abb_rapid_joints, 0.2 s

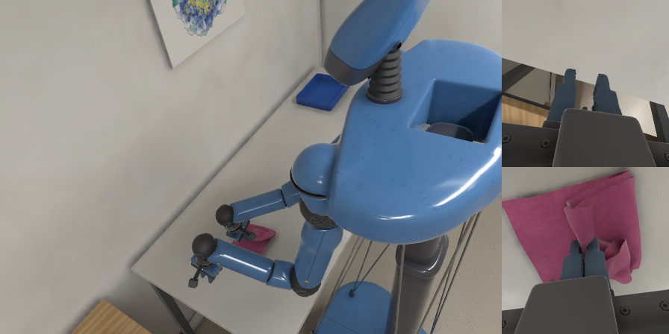R joints -41 38 45 -14 -94 39, 505 87 846, 1 -31 -95, 4 -95 31, 6. L joints 19 5 112 5 -104 -108, 480 335 936, 23 0 -97, -97 0 -23, 23. Torso joints 738. Base. Camera -194 735 2086, 50 -54 -68, -82 -55 -16
T_ROB_R: MoveAbsJ [-41.4,37.8,44.5,-13.9,-93.7,39.2], vmax, fine, tool0;
T_ROB_R: g_MoveTo 6.4;
T_ROB_L: MoveAbsJ [18.9,4.8,111.9,4.5,-103.8,-107.5], vmax, fine, tool0;
T_ROB_L: g_MoveTo 22.9;
Set_torso [737.9];
Set_base [0.0,0.0,0.0];

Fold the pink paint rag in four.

T_ROB_R: MoveAbsJ [-41.2,37.2,45.7,-13.5,-93.6,39.0], vmax, fine, tool0;
T_ROB_R: g_MoveTo 5.4;
